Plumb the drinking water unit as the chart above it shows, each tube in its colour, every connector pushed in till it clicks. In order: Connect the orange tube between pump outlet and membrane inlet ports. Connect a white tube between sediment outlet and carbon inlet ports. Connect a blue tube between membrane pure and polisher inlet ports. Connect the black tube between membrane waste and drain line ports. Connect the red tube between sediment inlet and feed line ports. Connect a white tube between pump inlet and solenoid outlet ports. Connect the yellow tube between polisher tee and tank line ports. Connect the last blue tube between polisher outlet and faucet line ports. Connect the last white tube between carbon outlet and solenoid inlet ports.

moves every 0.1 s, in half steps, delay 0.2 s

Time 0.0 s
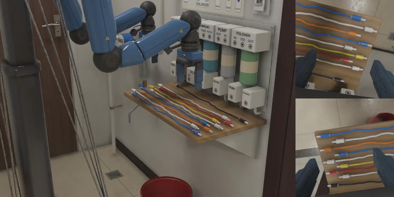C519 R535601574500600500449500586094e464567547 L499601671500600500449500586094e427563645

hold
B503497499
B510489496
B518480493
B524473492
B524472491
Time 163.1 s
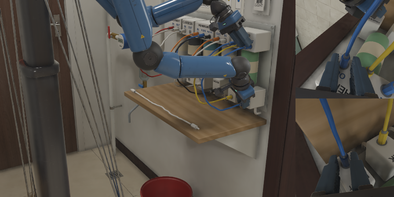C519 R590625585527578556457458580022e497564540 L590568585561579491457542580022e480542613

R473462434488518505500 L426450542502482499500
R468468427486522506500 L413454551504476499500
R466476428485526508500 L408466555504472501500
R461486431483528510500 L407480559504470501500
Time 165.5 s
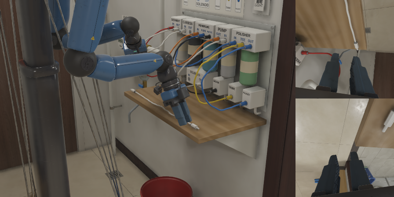C519 R529629550534590473568496573022e448562517 L487603650511584554402518492022e403566634

R507512550497528497500 L473578569497474510500
R525508553496524501500 L486570573495474509500
R539506552495520503500 L499558572495476511500
R547502546495514503500 L510542563493480511500
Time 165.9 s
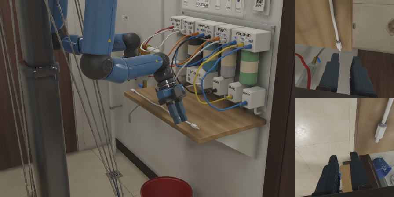C519 R527632560532587463582494557022e460565521 L478622664494584553405511471022e402566630

R548500536496508505500 L519526553492484508500
R539500525 L519512536494490507500
R527500516499500502500 L517504521497496503500
R513498506 L509498511
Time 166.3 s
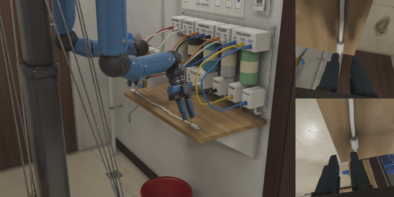C519 R537633570525587456588499547022e471567535 L480632678479586547410502456022e416567630

R503498503500500500500
L500498500500500500500
R500500500
R500502500 L502502501
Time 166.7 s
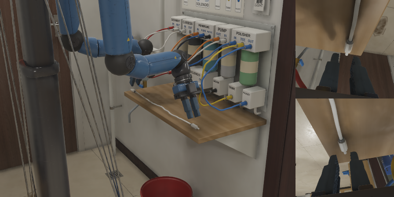C519 R541633572524587456588500547022e475567539 L482632681477586545411500454022e420567631

R500512500 L501512498500496500500
R500522500 L497522495500494500500
R502530501 L497530497500496500500
R502532501 L497534497500498500500
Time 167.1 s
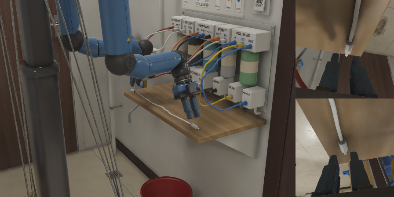C519 R541634572524587456588500547022e475567539 L482634681477586545412500453022e421567631

R500526500 L498528499500498500500
R500518500 L500518500
hold
R500502500 L500502500
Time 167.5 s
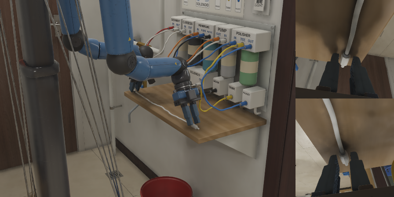C519 R541640572524587456588500547022e476567540 L481640680475586544413500451022e422567631

R500500500500500500478 L500500500500500500478
hold
hold
hold
hold
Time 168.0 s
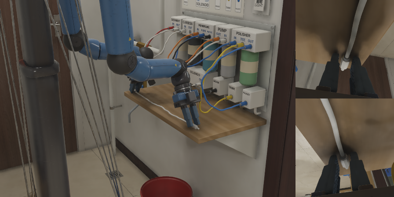C519 R541641572524587456588499547022e476567541 L481641680475586544413500451022e423567632

hold
R500496500 L500496500
R500478500 L500478500
R498460499 L498460499
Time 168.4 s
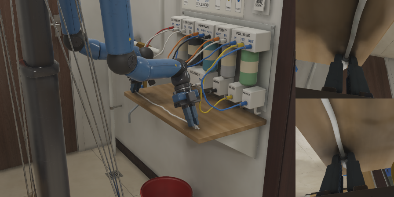C519 R541641572524587456588499547013e476567541 L481641680475586544413500451013e423567632

R493452496 L493452496
R484454489500500500500 L486456492500500500500
R463464475502496499500 L473472478502506499500
R446472462505490495500 L463488467505512497500
